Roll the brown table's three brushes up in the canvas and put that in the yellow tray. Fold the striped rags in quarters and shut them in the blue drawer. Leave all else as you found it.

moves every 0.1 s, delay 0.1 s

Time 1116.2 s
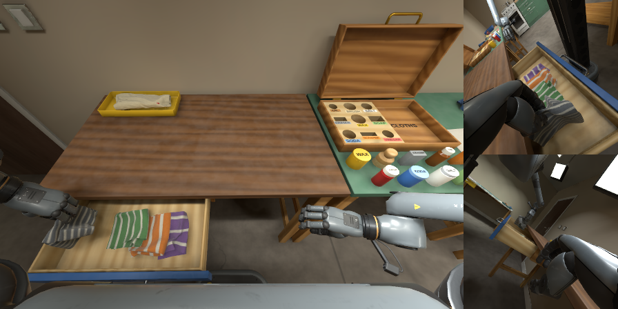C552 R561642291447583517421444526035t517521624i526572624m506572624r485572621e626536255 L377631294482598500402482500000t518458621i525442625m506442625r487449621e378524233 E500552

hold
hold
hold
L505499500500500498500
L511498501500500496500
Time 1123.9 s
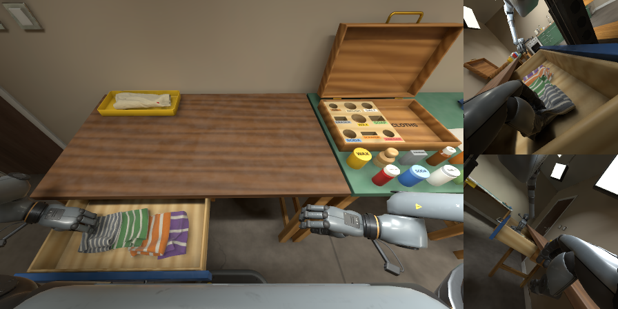C552 R560641291447583517421444526035t517521624i526572624m506572624r485572621e626536254 L375663295521598500402521500000t518458621i525442625m506442625r487449621e374555255 E500552

hold
hold
L499500500t502483493i499515494m500508496r500499500
L497500500t500497498i500504497m500500498r499492500
L496499500500500501500t499513502i501492500m500491500r499484501e500501496
Re500499502 L495499500500499502500t499519503i501488500m500489500r498482500e499500494
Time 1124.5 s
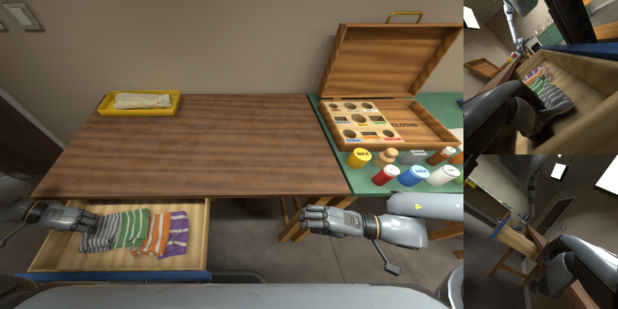C552 R560642291447583517421444526035t517521624i526572624m506572624r485572621e626536255 L375664295521598500402521500002t518458621i525441624m506440624r487444621e374555255 E500552

L495498499500499502500t499520503i501487501m500489501r499489499
L496497500500500502500t499510501i501494500m500495500
L495495501500500503500
L496495500500500502500r500499500
L496494500500500502500
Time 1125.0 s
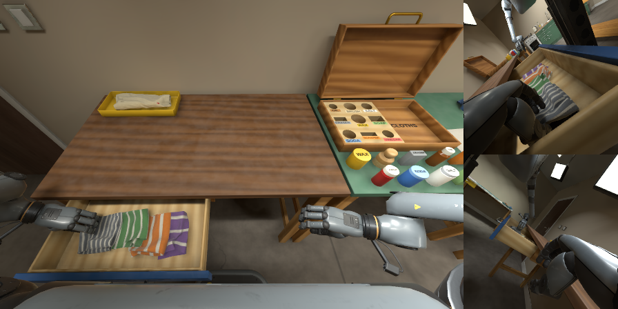C552 R560642291447583517421444526035t517521624i526572624m506572624r485572621e626536254 L372662295516599500401516500032t517477624i526429624m506429625r485430621e373554253 E500552

L497494500500500502500
L497493500
L497491500
L496489500t500499500
L496487499
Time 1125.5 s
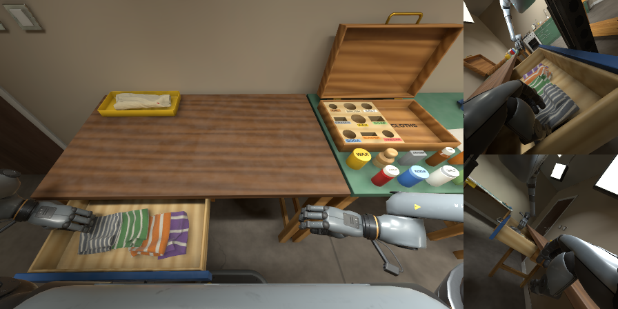C552 R560642291447583517421444526035t517521624i526572624m506572624r485572621e626536254 L370658295514599500401514500032t517478624i526429624m506429625r485429621e373550252 E500552

L496482498500499500500
L496478497500498500500
L496476496500496499500
L497477496500494499500
L497483497500495499500
